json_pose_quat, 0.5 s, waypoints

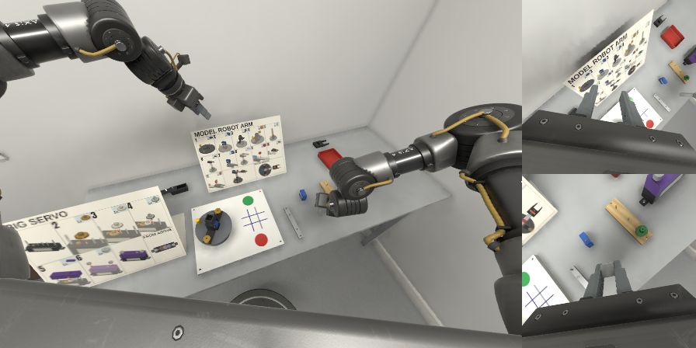R 487 -208 151, 50 -6 -87, -12 -99 0, 19. L 648 256 405, 43 -25 -87, -50 -87 0, 40. Base. Head 5 50. Camera 128 8 727, 64 6 -77, 9 -100 0
{"right": {"position": [0.487, -0.208, 0.151], "rotation": [0.014, 0.964, -0.056, 0.258], "gripper": 0.019}, "left": {"position": [0.648, 0.256, 0.405], "rotation": [0.066, 0.934, -0.248, 0.249], "gripper": 0.040}, "base": [0.000, 0.000, 0.000], "head": [0.089, 0.873]}

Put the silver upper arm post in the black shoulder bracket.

{"right": {"position": [0.460, -0.053, 0.201], "rotation": [-0.060, 0.939, 0.223, 0.254], "gripper": 0.002}, "left": {"position": [0.648, 0.255, 0.406]}}
